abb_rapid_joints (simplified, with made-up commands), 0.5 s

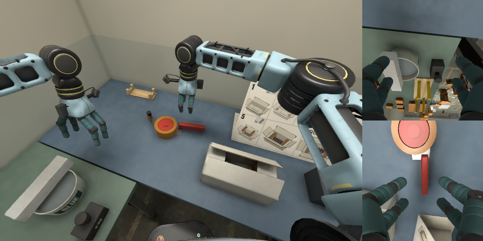R joints 96 19 -96 71 97 -88 67, 552 -76 1000, 0 0 -100, 96 -27 0, 45, tips 19 -30 131, 19 31 131, -19 31 131, -19 -31 131. L joints 112 53 -110 100 110 -102 115, 420 270 1029, -30 11 -95, -35 -94 0, 95, tips 19 55 131, 19 -55 131, -19 -56 131, -19 55 131. Torso joints 713. Base. Head -6 50. Camera 131 -7 1408, 64 -7 -77, -10 -99 0
T_ROB_R: MoveAbsJ [96.5,18.9,-96.2,70.7,97.1,-87.9,67.1], v10, fine, tool0;
T_ROB_R: g_MoveTo 45.1;
T_ROB_R: Set_thumb [18.6,-30.4,130.9];
T_ROB_R: Set_index [18.6,30.9,131.5];
T_ROB_R: Set_middle [-18.6,30.6,131.1];
T_ROB_R: Set_ring [-18.6,-30.7,130.7];
T_ROB_L: MoveAbsJ [111.5,52.7,-110.2,100.4,109.6,-102.0,115.0], v10, fine, tool0;
T_ROB_L: g_MoveTo 94.5;
T_ROB_L: Set_thumb [18.6,55.2,130.8];
T_ROB_L: Set_index [18.6,-55.5,131.0];
T_ROB_L: Set_middle [-18.6,-55.8,131.3];
T_ROB_L: Set_ring [-18.6,55.5,130.9];
Set_torso [712.6];
Set_base [0.0,0.0,0.0];
Set_head [-6.0,49.9];

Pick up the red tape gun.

T_ROB_R: MoveAbsJ [89.9,17.2,-98.1,67.6,93.0,-82.2,65.9], v150, fine, tool0;
T_ROB_R: g_MoveTo 45.5;
T_ROB_R: Set_thumb [18.6,-30.3,130.8];
T_ROB_R: Set_index [18.6,31.0,131.4];
T_ROB_R: Set_middle [-18.6,30.2,131.9];
T_ROB_R: Set_ring [-18.6,-31.2,131.5];
T_ROB_L: g_MoveTo 94.4;
T_ROB_L: Set_thumb [18.6,55.4,130.8];
T_ROB_L: Set_index [18.6,-55.5,130.8];
T_ROB_L: Set_middle [-18.6,-55.5,131.4];
T_ROB_L: Set_ring [-18.6,56.0,130.8];
